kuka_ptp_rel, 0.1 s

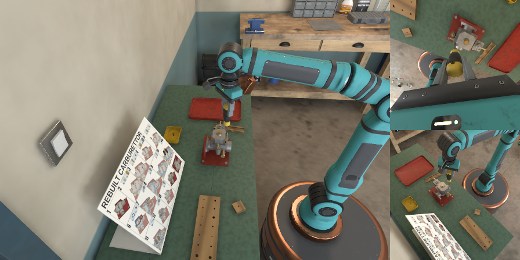R joints -12 -8 90 0 98 140, 554 103 286, 0 0 -100, 79 -62 0, 31. Camera 338 846 871, 33 -67 -66, -91 -41 -4

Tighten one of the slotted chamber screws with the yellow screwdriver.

PTP_REL {A1 -0.02, A2 0.09, A3 -0.29, A4 -0.01, A5 0.28, A6 2.77}
GRIP(21.7)
